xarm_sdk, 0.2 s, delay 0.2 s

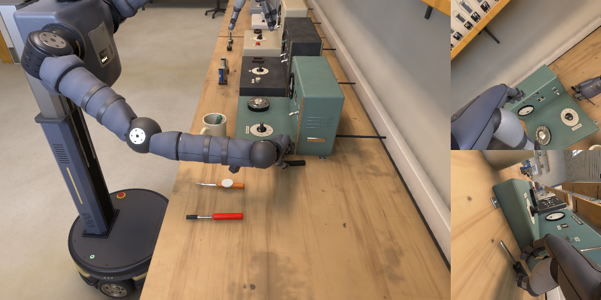R 724 -214 22, 54 26 -80, -11 96 24, 26, tips 15 28 124, 24 69 125, 6 68 125, -10 40 65, -21 39 59. L 603 -38 380, 0 0 -100, -100 0 0, 96, tips 15 12 123, 21 -106 124, 4 -106 125, -13 -107 122, -28 -104 102. Camera 606 -1004 655, -7 79 -60, 100 8 -1
right.set_servo_cartesian([723.8, -214.4, 22.2, 163.1, 33.5, 177.0])
right.set_gripper_position(228)
right.move_thumb(15.2, 27.9, 123.7)
right.move_index(23.7, 68.8, 124.9)
right.move_middle(6.0, 68.4, 124.5)
right.move_ring(-9.9, 40.0, 64.7)
right.move_little(-21.1, 39.2, 58.5)
left.set_servo_cartesian([603.0, -38.5, 379.8, 180.0, 0.0, -89.9])
left.set_gripper_position(850)
left.move_thumb(15.0, 12.0, 123.1)
left.move_index(21.1, -105.6, 124.2)
left.move_middle(4.0, -106.2, 125.3)
left.move_ring(-12.6, -106.9, 121.5)
left.move_little(-28.2, -104.4, 102.2)

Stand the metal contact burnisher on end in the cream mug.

right.set_servo_cartesian([724.1, -213.6, 19.5, 163.2, 33.6, 177.0])
right.set_gripper_position(162)
right.move_thumb(16.1, 35.0, 122.1)
right.move_index(23.7, 64.7, 123.9)
right.move_middle(6.0, 64.6, 123.8)
right.move_ring(-9.8, 40.4, 63.6)
right.move_little(-21.0, 39.8, 57.5)
left.set_servo_cartesian([602.6, -38.5, 380.0, 180.0, 0.0, -90.0])
